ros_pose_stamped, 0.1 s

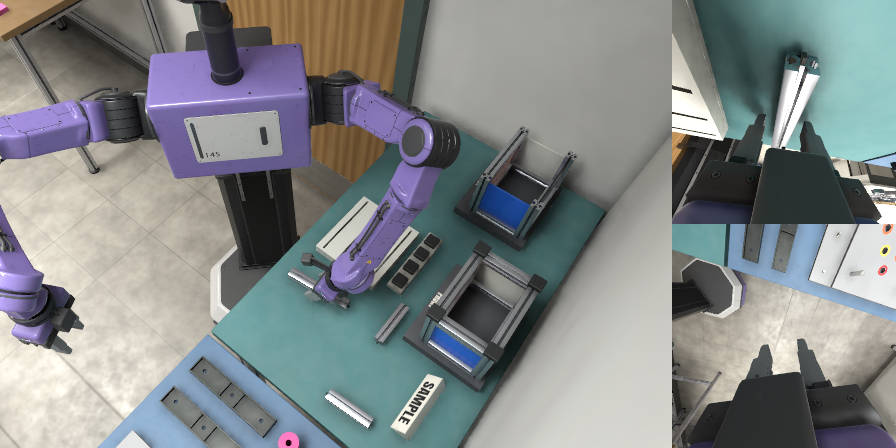R 531 -328 297, 0 0 -100, 95 -32 0, 38. L 356 152 24, -30 -36 -88, 77 -64 0, 51. Base. Camera 937 111 1239, -53 8 -84, 13 99 1
right_pose: {position: {x: 0.5309, y: -0.3283, z: 0.2971}, orientation: {x: 0.812, y: 0.583, z: 0.003, w: 0.000}}
right_gripper: {position: 0.0376}
left_pose: {position: {x: 0.3556, y: 0.1515, z: 0.0245}, orientation: {x: 0.880, y: 0.409, z: -0.220, w: 0.102}}
left_gripper: {position: 0.0506}
base: {forward: 0.0000, left: 0.0000, turn_left: 0.000}

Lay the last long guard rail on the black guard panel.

right_pose: {position: {x: 0.5307, y: -0.3283, z: 0.2972}, orientation: {x: 0.812, y: 0.583, z: 0.003, w: 0.000}}
left_pose: {position: {x: 0.3553, y: 0.1513, z: 0.0227}, orientation: {x: 0.880, y: 0.409, z: -0.218, w: 0.102}}
